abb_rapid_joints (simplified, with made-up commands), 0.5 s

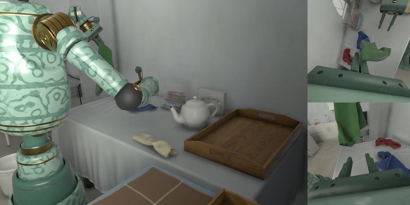R joints 28 43 -42 97 138 -60 -72, 436 -97 173, 9 97 -23, 100 -7 7, 40. L joints 86 33 -64 127 104 -117 35, 452 66 374, 50 -26 -83, -86 -6 -50, 2. Torso joints 346. Base. Camera -338 -1048 495, 68 66 -31, 68 -73 -5
T_ROB_R: MoveAbsJ [28.3,43.4,-41.9,96.7,138.2,-59.5,-72.2], v10, fine, tool0;
T_ROB_R: g_MoveTo 39.8;
T_ROB_L: MoveAbsJ [86.1,32.5,-63.9,127.0,103.7,-117.3,35.0], v10, fine, tool0;
T_ROB_L: g_MoveTo 2.0;
Set_torso [346.5];
Set_base [0.0,0.0,0.0];

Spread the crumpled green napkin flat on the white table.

T_ROB_R: MoveAbsJ [40.8,38.0,-49.7,93.1,134.1,-62.3,-57.6], v150, fine, tool0;
T_ROB_R: g_MoveTo 42.8;
T_ROB_L: g_MoveTo 0.0;
Set_base [0.0,0.1,0.0];
